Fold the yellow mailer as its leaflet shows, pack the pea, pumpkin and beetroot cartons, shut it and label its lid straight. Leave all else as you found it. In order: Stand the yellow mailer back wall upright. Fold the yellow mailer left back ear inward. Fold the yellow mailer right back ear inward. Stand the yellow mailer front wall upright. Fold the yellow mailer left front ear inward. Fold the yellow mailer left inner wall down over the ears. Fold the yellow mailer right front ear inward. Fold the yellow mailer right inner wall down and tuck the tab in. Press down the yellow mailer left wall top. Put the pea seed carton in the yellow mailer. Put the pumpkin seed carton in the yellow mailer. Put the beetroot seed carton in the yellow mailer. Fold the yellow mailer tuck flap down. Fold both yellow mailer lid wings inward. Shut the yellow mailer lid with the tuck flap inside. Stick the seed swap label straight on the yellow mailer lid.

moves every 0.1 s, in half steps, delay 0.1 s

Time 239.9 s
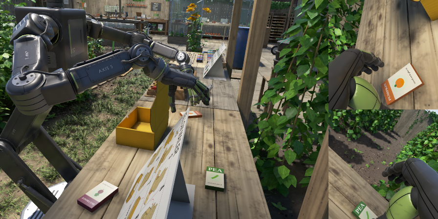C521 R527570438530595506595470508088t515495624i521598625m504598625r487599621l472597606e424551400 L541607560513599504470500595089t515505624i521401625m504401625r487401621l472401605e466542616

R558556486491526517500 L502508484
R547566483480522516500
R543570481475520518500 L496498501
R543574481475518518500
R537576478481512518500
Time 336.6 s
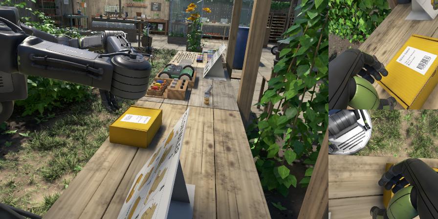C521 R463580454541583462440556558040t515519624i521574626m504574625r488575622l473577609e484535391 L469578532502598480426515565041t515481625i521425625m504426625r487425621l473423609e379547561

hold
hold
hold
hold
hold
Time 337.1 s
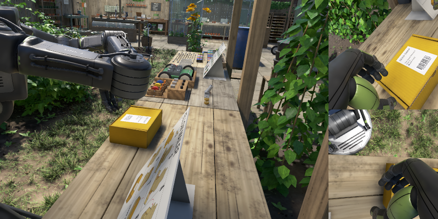C521 R463580454541583462440556558040t515519624i521574626m504574625r488575622l473577609e484535391 L469578532502598480426515565041t515481625i521425625m504426625r487425621l473423609e379547561

hold
hold
hold
hold
hold
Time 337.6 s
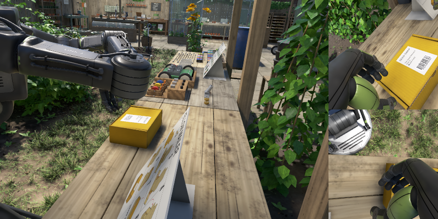C521 R463580454541583462440556558040t515519624i521574626m504574625r488575622l473577609e484535391 L469578532502598480426515565041t515481625i521425625m504426625r487425621l473423609e379547561

done
